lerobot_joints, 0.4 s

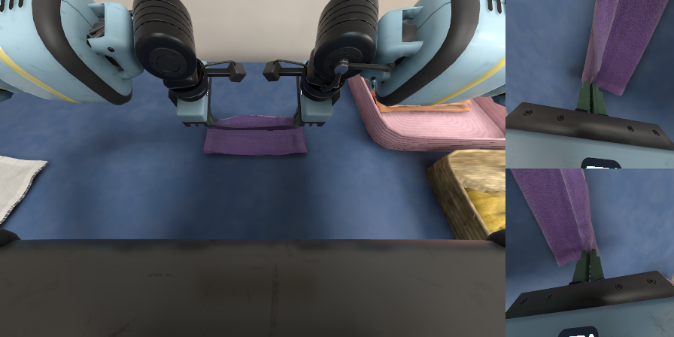R joints 129 34 -88 113 -102 89 -11, 524 -113 68, 30 1 -95, 95 0 30, 4. L joints 130 33 -90 113 78 -88 -10, 524 109 67, 30 0 -95, -95 0 -30, 3. Torso joints 291. Base. Head 0 61. Camera 214 0 374, 48 0 -88, 0 -100 0
{"right_j1.pos": 128.6, "right_j2.pos": 33.7, "right_j3.pos": -87.9, "right_j4.pos": 113.0, "right_j5.pos": -102.2, "right_j6.pos": 88.7, "right_j7.pos": -10.8, "right_grip.pos": 4, "left_j1.pos": 130.3, "left_j2.pos": 32.8, "left_j3.pos": -90.0, "left_j4.pos": 112.6, "left_j5.pos": 78.5, "left_j6.pos": -87.7, "left_j7.pos": -10.1, "left_grip.pos": 2, "t1.pos": 291.3, "forward.pos": 0.0, "left.pos": 0.0, "turn_left.pos": 0.0, "pan.pos": 0.1, "tilt.pos": 61.1}

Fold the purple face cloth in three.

{"right_j1.pos": 127.9, "right_j2.pos": 35.3, "right_j3.pos": -89.1, "right_j4.pos": 120.9, "right_j5.pos": -107.7, "right_j6.pos": 88.7, "right_j7.pos": -4.4, "right_grip.pos": 0, "left_j1.pos": 129.6, "left_j2.pos": 34.2, "left_j3.pos": -91.1, "left_j4.pos": 120.3, "left_j5.pos": 73.1, "left_j6.pos": -87.8, "left_j7.pos": -3.5, "left_grip.pos": 0, "t1.pos": 291.3, "forward.pos": 0.0, "left.pos": 0.0, "turn_left.pos": 0.0, "pan.pos": 0.0, "tilt.pos": 61.0}
